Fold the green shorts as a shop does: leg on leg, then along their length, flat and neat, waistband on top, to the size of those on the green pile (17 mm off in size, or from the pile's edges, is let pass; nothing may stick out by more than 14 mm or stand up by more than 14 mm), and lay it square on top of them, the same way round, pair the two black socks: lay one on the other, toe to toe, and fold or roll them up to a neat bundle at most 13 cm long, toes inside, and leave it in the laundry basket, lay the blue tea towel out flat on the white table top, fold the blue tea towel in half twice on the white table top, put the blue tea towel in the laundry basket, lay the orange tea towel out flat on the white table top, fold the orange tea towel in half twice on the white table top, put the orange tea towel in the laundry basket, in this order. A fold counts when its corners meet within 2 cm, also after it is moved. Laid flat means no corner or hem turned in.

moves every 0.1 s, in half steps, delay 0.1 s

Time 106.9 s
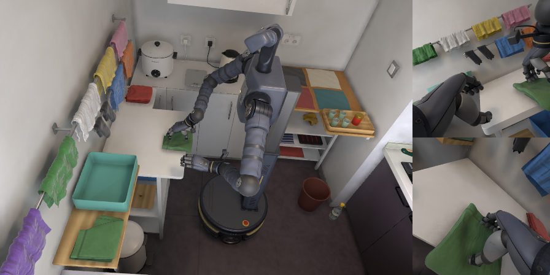C547 R483833559500600500400500503079t515499624i521592625m504593626r488593622l473591609e529781637 L500821505438570536574567498056t515488625i521418626m504418625r488417622l472415609e561754426

R516466523493498519500t500508501i500496501m500498500 L516514531503502505500
R530482533488496528500t500501500i500499500m500499500r500498500l499501500e535498561 L520518534504502509500
R545492546487496532500t500499500i500502500m500501500r500505500l500505498 L523520536503504511500
R554494552485496531500m500501500 L523522537503504511500
R560496552485496531500 L523524537504504509500
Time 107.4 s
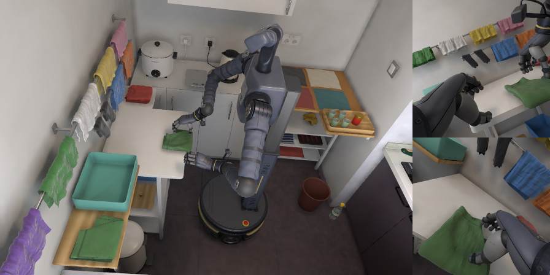C547 R488827565482598492402482502074t515502625i521590626m504592625r488590622l472591609e535780649 L504825512435565539570571497056t515488625i521418626m504418625r488417622l472415609e561763430

R561498548485496533500 L522526539504504509500
R560502539487496534500e570492555 L522526541503502511500
R554504529487496532500e559492541 L517524542504502509500
R545508517487494532500e549500524 L513520545502502507500
R538514506489492532500e540508511 L510518546
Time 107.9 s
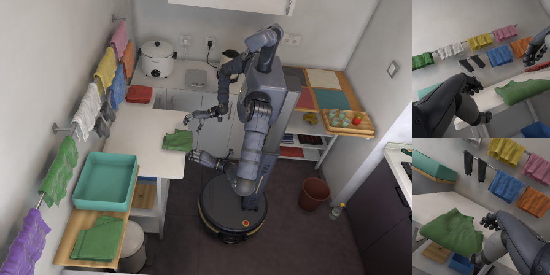C547 R504826577452585477412452503076t515501625i521592626m504592625r488593622l473592608e554779665 L509831525430557543562578498056t515488625i521418626m504418625r488417622l472415609e562775439

R535524499491492533500e532514498 L509516550
R532532496491492533500 L508516552
R528540495491492533500 L505514555
R524542494491492531500 L504514553
R519538493493492525500 L503510542
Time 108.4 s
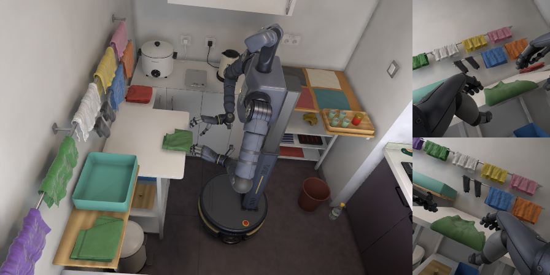C547 R512833576432565466430428502076t515501625i521592626m504592625r488593622l473592608e562783664 L511836539429556543561579498056t515488625i521418626m504418625r488417622l472415609e562785449

R512528495495494517500 L504508530
R505514495 L502504517
hold
R500500500500500500500
hold
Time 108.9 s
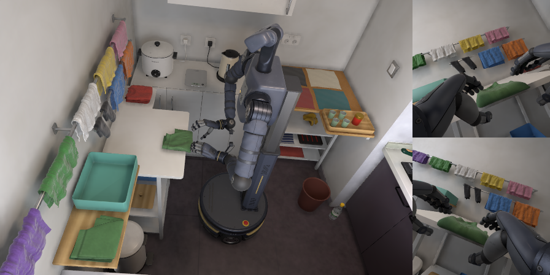C547 R514837575427556462438421503076t515501625i521592626m504592625r488593622l473592608e564787660 L512837544429556543562579498056t515488625i521418626m504418625r488417622l472415609e562789454

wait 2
Lt500503500i500497500m500505498r500501500
Lt500510501i498489501m500518489r500516495l501507500
Lt500518500i496485500m501532472r501535478l504529494
Lt500519498i495482498m502531461r502537459l507543474
Lt500514497i496488497m502518463r502524457l505535455
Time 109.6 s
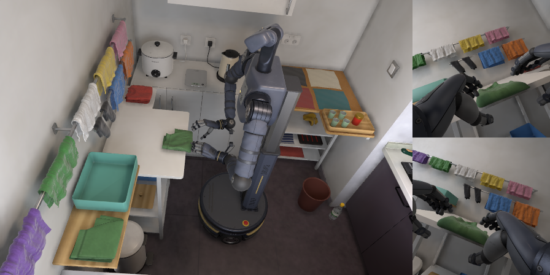C547 R514838575427556462438421503076t515501625i521592626m504592625r488593622l473592608e564787660 L512837544430556543562579498061t515499625i519407626m504438612r488437614l474427609e562789454

Lt500507498i498493498m502506478r501508469l503516461
Lm500501492l500501478
Lm500501497r500500495l500499493
Lr500500498l500499497
Lm500500499
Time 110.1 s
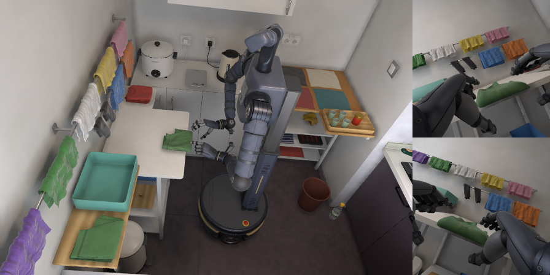C547 R514838575427556462438421503076t515501625i521592626m504592625r488593622l473592608e564787660 L512837544430556543562579498072t515512623i515394624m506456575r490460568l479461561e562789454

Rt500499500i499502500m500494499r500498500 Lr500500499
Rt500495500i497507500m500474491r500483497l500495501
Rt500490499i495509499m501459473r501456480l503468499
Rt500489498i495508498m502462457r502453460l506449478
Ri497507498m502480463r502469450l505457454
Rt500496499m501493478l502483455
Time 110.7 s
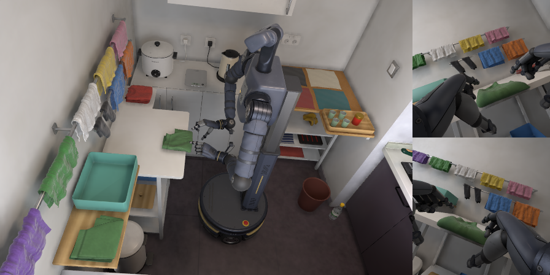C547 R514838575427556462438421503069t515492624i516601625m505551598r488550601l477556606e564787660 L512837544430556543562579498072t515512623i515394624m506456574r490460567l479461560e562789454

Rm500498491r501499485l500499475
Rl500502492
Rr500500499l500501497
Rl500500498
hold
hold
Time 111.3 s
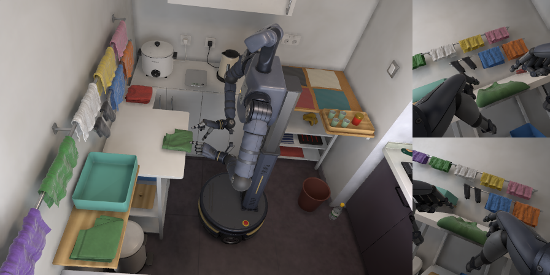C547 R514838575427556462438421503072t515488623i515606623m506544574r490540566l478539560e564787660 L512837544430556543562579498072t515512623i515394624m506456574r490460567l479461560e562789454

Rl501500500
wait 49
R494500498t500506502i499493502 L496502501t500494502i500502501
R488502497t500516502i499483502 L492504500t500484502i500510502
R482504497t500516501i500483501 L485504500t500484501i500511501
R478504498i500488500 L481506501i500513501
R474504497t500508499i500496500 L477506500t500492499i500511500
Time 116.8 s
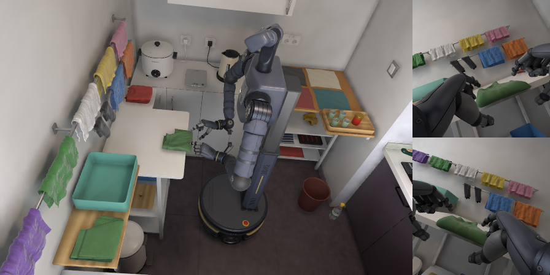C547 R511838575427556462438421502048t515503625i515589625m506544574r490540566l479539560e563787659 L510838544430556543562579498051t515497625i515405625m506456574r490460567l479461560e562789455

R473504499i500497500 L475506499t500495500i500505500e480498505
R473504499t500506500i500493500m500500499r500500499 L475506501i500504500e480498505
R473504499t500501500i500498500m501500500r500501500 L475504501t500496500l500500499
R473504499 L475504501t500492500i500507500m500500498r500499498l500500498
R477504500 L477504502t500499500i500502500m500500499r500500499l501500500
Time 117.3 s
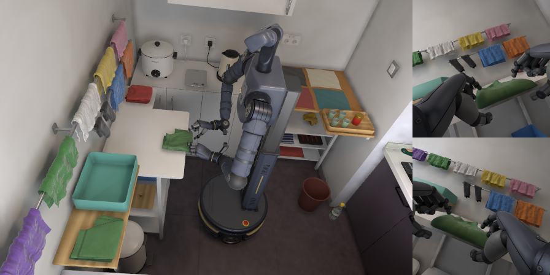C547 R504839574427556462439421503038t515510624i515583625m506544574r490540566l479539560e560787658 L503839544430556543562579498039t515489624i515414626m506456574r490460566l478461560e558789456

R481504501 L481502501t500503500m500500501
R485502500502500501500 L485502500m500500501r500500501l500500501
Rm499500500
L498500501
hold
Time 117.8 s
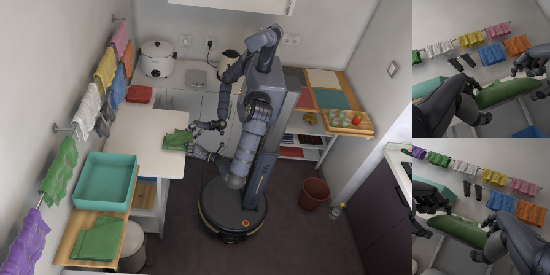C547 R500840574427556462439421502039t515509624i515584625m506544574r490541566l479539560e558787657 L499840545430556543562579498040t515491624i515416626m506456574r490460566l478461560e556789457

hold
R499500502t500504500i500496500 Lt500495500i500504500
Rt500505500i500495500
Ri500495500 Lt500495500i500505500
Rt500504500i500495500 Lt500496500i500505500
Rt500504500i500495500 Lt500497500i500505500
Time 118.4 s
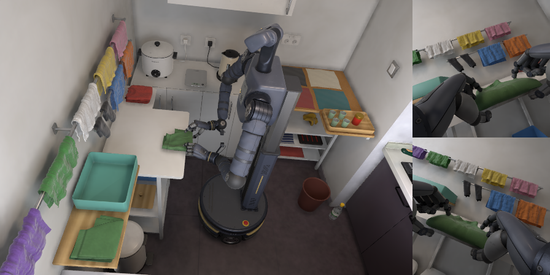C547 R500840574427556462439421502033t515514624i515579625m506544574r490541566l479539560e558787657 L499840545430556543562579498032t515486624i515421626m506456574r490460566l478461560e556789457

Ri500495500 Lt500497500i500505500
Rt500504500i500494500 Lt500496500i500506500
Rt500504500i500494500 Lt500496500i500506500
Rt500504500i500494500 Lt500496500i500506500
Rt500504500i500494500 Lt500496500i500506500
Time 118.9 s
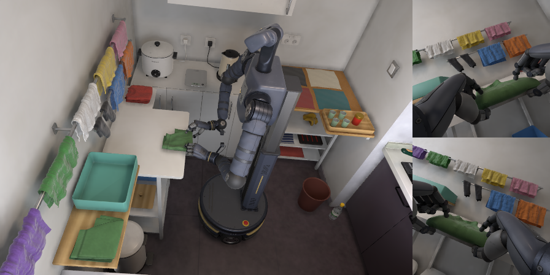C547 R500840574427556462439421502023t515519624i515571626m506543574r490541566l479539560e558787657 L499840545430556543562579498023t515481624i515429626m506456574r490460566l478461560e556789457

Rt500504500i500494500 Lt500496500i500506500
Rt500504500i500494500 Lt500495500i500506500
Rt500504500i500494500 Lt500495500i500506500
Rt500504500i500494500 Lt500495500i500507500
Rt500505500i501493500 Lt500495500i501507500
